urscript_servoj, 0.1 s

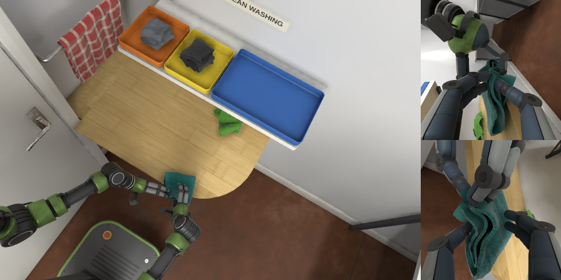R joints 5 -15 95 27 -70 -33, 478 -129 21, 74 49 -45, 54 -5 84, 46, tips 0 -32 146, 12 31 146, -12 31 147. L joints -22 -6 83 33 -57 -65, 437 -88 34, 28 -93 -25, -7 24 -97, 5, tips 0 11 143, 12 -10 145, -12 -11 146. Torso joints 708. Base. Camera 256 -249 1284, 36 9 -93, 50 -86 11
servoj([0.0844, -0.2612, 1.6537, 0.4766, -1.2216, -0.5741]) # right
rq_move(162) # right
set_thumb([0.000, -0.032, 0.146]) # right
set_index([0.012, 0.031, 0.146]) # right
set_middle([-0.012, 0.031, 0.147]) # right
servoj([-0.3774, -0.1084, 1.4485, 0.5736, -1.0034, -1.1351]) # left
rq_move(245) # left
set_thumb([0.000, 0.011, 0.143]) # left
set_index([0.012, -0.010, 0.145]) # left
set_middle([-0.012, -0.011, 0.146]) # left
set_torso([0.708])
set_base([0.000, 0.000, 0.0000])

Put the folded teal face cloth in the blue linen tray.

rq_move(163) # right
servoj([-0.3978, -0.1069, 1.4891, 0.4853, -1.0600, -1.0545]) # left
rq_move(255) # left
set_thumb([0.000, 0.009, 0.143]) # left
set_index([0.012, -0.009, 0.144]) # left
set_middle([-0.012, -0.009, 0.145]) # left
